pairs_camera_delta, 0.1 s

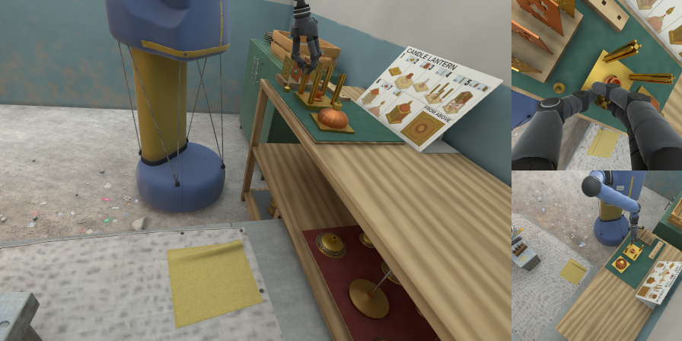R 201 -405 1031, 19 82 54, 67 29 -68, 0, tips 0 -10 175, 15 0 173, -15 18 178. Camera 1191, 16 -79 -59

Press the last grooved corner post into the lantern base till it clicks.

position x=+0 y=+2 z=+1 rotation rx=+0.2 ry=-0.1 rz=+0.2 thumb thumb_x=+0 thumb_y=+17 thumb_z=-9 index index_x=+0 index_y=-6 index_z=-3 middle middle_x=+0 middle_y=-21 middle_z=-8
